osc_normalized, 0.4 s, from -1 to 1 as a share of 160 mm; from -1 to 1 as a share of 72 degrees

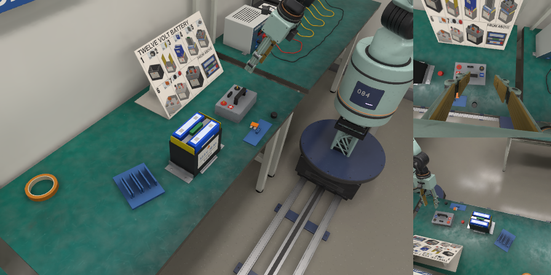R 550 -396 213, 0 -36 -93, -100 0 0, 77. Base. Camera 1579 75 932, -58 -38 -72, -58 81 3

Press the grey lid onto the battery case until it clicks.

[0.295, -0.086, -0.356, 0.005, 0.003, 0.046, -0.15, -0.002, 0.000, 0.000]
